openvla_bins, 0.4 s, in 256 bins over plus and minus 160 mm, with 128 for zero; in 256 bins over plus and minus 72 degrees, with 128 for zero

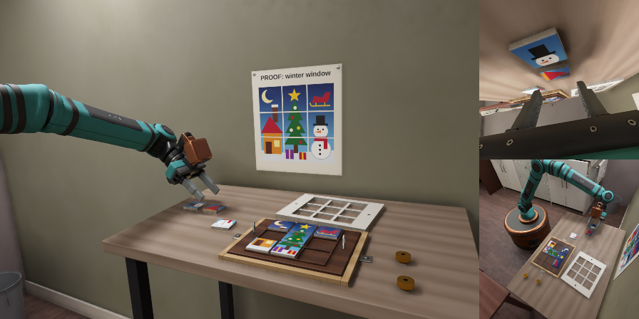R -90 94 961, 68 67 -30, 55 -20 81, 57. Camera 326, -6 -98 -20

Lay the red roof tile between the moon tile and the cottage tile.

139 143 124 128 128 128 132
